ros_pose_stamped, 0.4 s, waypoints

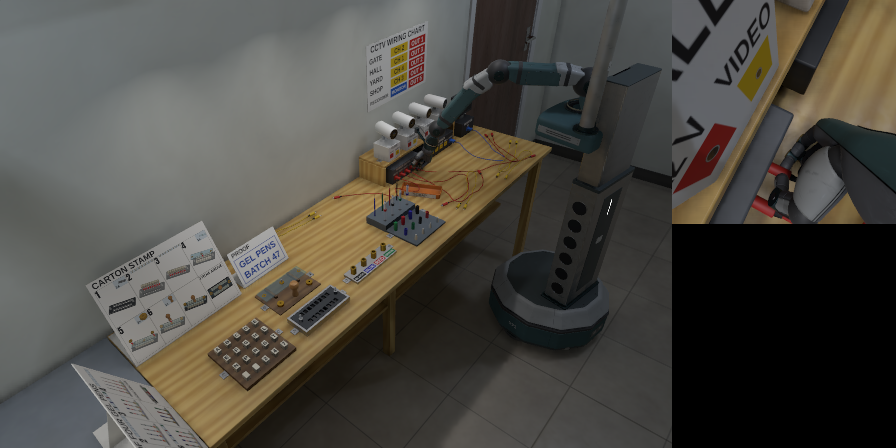R 585 424 27, 22 73 -64, 9 -67 -73, 0, tips 17 36 106, 19 56 108, 6 45 62. Base. Camera -897 1890 1243, 67 -45 -59, -59 -80 -6
pose: {position: {x: 0.5853, y: 0.4243, z: 0.0272}, orientation: {x: -0.907, y: 0.005, z: -0.121, w: 0.404}}
gripper: {position: 0.0000}
thumb: {thumb_x: 0.0169, thumb_y: 0.0360, thumb_z: 0.1061}
index: {index_x: 0.0185, index_y: 0.0565, index_z: 0.1076}
middle: {middle_x: 0.0063, middle_y: 0.0453, middle_z: 0.0624}
base: {forward: 0.0000, left: 0.0000, turn_left: 0.000}

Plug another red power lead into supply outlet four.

pose: {position: {x: 0.5844, y: 0.4250, z: 0.0279}, orientation: {x: -0.906, y: 0.004, z: -0.122, w: 0.405}}
thumb: {thumb_x: 0.0203, thumb_y: 0.0513, thumb_z: 0.0979}
index: {index_x: 0.0226, index_y: 0.0402, index_z: 0.0964}
